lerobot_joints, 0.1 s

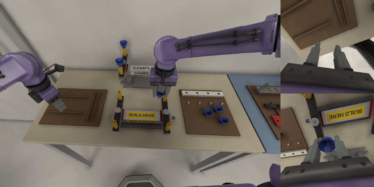R joints 142 21 41 107 -25 -72 78, 460 -107 1023, -1 -1 -100, 10 100 -1, 39. L joints 100 76 86 118 -47 -115 -140, 437 318 1002, 0 0 -100, -64 -77 0, 38. Torso joints 756. Base. Camera 125 -4 1464, 61 -3 -79, -5 -100 0
{"right_j1.pos": 141.9, "right_j2.pos": 20.7, "right_j3.pos": 40.9, "right_j4.pos": 107.0, "right_j5.pos": -24.8, "right_j6.pos": -72.4, "right_j7.pos": 77.8, "right_grip.pos": 41, "left_j1.pos": 99.8, "left_j2.pos": 75.8, "left_j3.pos": 86.1, "left_j4.pos": 117.8, "left_j5.pos": -47.3, "left_j6.pos": -114.7, "left_j7.pos": -139.7, "left_grip.pos": 40, "t1.pos": 755.7, "forward.pos": 0.0, "left.pos": 0.0, "turn_left.pos": 0.0}

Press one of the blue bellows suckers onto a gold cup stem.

{"right_j1.pos": 136.0, "right_j2.pos": 8.9, "right_j3.pos": 46.5, "right_j4.pos": 94.0, "right_j5.pos": -19.4, "right_j6.pos": -74.9, "right_j7.pos": 80.5, "right_grip.pos": 30, "left_j1.pos": 99.8, "left_j2.pos": 75.8, "left_j3.pos": 86.1, "left_j4.pos": 117.8, "left_j5.pos": -47.3, "left_j6.pos": -114.7, "left_j7.pos": -139.7, "left_grip.pos": 40, "t1.pos": 755.6, "forward.pos": 0.0, "left.pos": 0.0, "turn_left.pos": 0.0}
